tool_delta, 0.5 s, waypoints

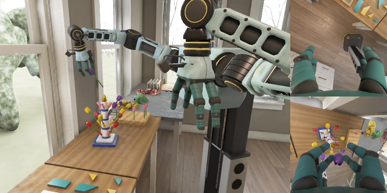R -315 156 1097, 12 91 39, 7 -40 91, 40, tips 19 -28 131, 19 28 131, -19 18 131, -19 -19 132. L 114 158 443, 0 100 0, -30 0 96, 112, tips 19 66 131, 19 -66 131, -19 -66 131, -19 66 131. Base. Camera 604, 0 26 97, 100 -1 0

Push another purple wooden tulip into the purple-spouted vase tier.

R541395569499496474501t500500499i500500500m500486495r500513496 L500500500 B500500500
